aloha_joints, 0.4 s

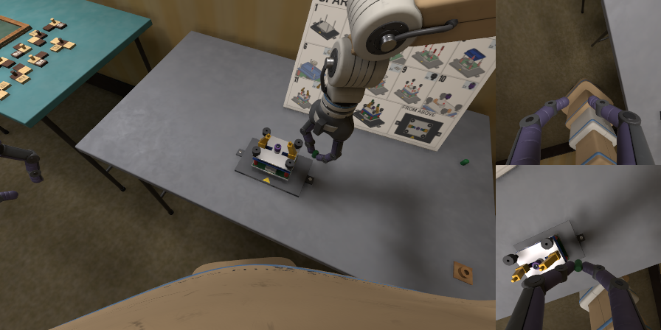R joints 104 22 -112 106 -70 7 -42, 370 -188 159, -1 0 -100, -82 -57 1, 8, tips 0 -13 146, 0 12 147. L joints 130 63 -130 124 -77 11 -81, 308 399 218, 0 0 -100, 68 -73 0, 29, tips 0 23 146, 0 -22 146. Torso joints 515. Base. Head -5 60. Camera 87 -4 618, 50 -4 -87, -8 -100 0
[2.273, 1.097, -2.267, 2.162, -1.349, 0.198, -1.414, 0.23, 0.000, 0.023, 0.146, 0.000, -0.022, 0.146, 1.811, 0.388, -1.962, 1.845, -1.226, 0.118, -0.741, 0.06, 0.000, -0.013, 0.146, 0.000, 0.012, 0.147, 0.515, 0.000, 0.000, 0.000, -0.085, 1.045]

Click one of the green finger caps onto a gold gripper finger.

[2.272, 1.096, -2.266, 2.163, -1.347, 0.198, -1.411, 0.23, 0.000, 0.023, 0.146, 0.000, -0.022, 0.146, 1.853, 0.169, -1.999, 1.584, -1.184, 0.253, -0.769, 0.00, 0.000, 0.002, 0.139, 0.000, -0.009, 0.137, 0.516, 0.000, 0.000, 0.000, -0.085, 1.046]
